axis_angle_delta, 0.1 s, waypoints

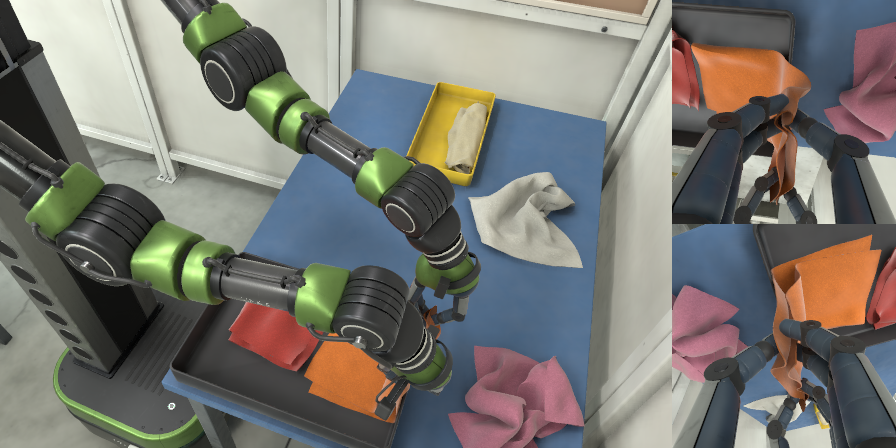R 758 -144 148, -7 26 -96, -98 15 11, 0, tips 0 -5 146, 12 5 146, -12 6 147. L 756 -36 149, -9 -10 -99, 100 0 -9, 0, tips 0 8 146, 12 -4 148, -12 -5 147. Base. Camera 790 -508 892, -25 61 -75, 93 38 0

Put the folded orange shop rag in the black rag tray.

right position: -1.0 0.1 -0.2; rotation: -0.17 -0.97 0.15 3.3; thumb: 0.0 2.4 -1.4; index: 0.0 -1.6 -0.8; middle: 0.0 -1.8 -0.9
left position: -1.1 0.1 -0.3; rotation: 0.11 -0.99 -0.03 0.7; thumb: 0.0 -2.4 -1.4; index: 0.0 2.0 -1.1; middle: 0.0 2.0 -1.1
base: 0.0 0.0 0.0
